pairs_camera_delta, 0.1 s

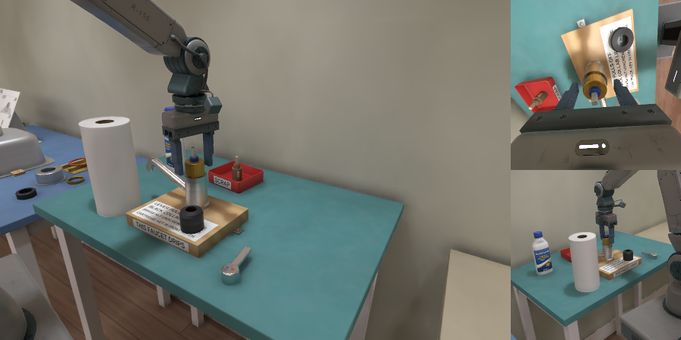R -135 -12 685, -2 92 39, -71 26 -66, 66. Camera 385, 1 -92 -38

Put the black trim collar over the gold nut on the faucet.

position x=+0 y=-19 z=-8 rotation rx=+0.0 ry=+0.0 rz=+0.0
